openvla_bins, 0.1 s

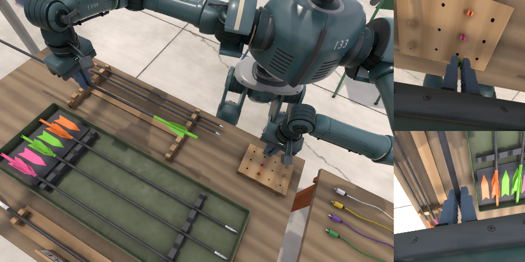R -319 -136 622, -8 49 87, -46 75 -47, 7. L 242 71 730, -11 49 87, -89 -43 13, 7. Base. Camera 1517, 9 -49 -87

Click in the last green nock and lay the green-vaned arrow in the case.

128 128 128 128 128 128 0 121 126 120 139 110 122 0 128 128 128
